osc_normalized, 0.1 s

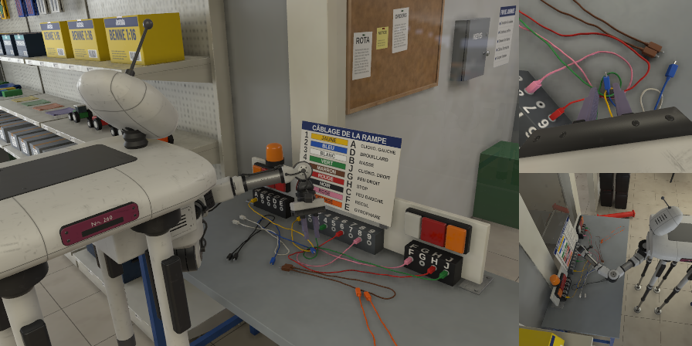R 751 -10 72, -18 -32 -93, -88 48 1, 27. Base. Camera -255 -865 800, 63 69 -35, 72 -69 -6

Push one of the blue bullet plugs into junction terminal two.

[-0.007, -0.007, -0.045, -0.003, -0.009, -0.018, 0.50, 0.000, 0.000, 0.000]
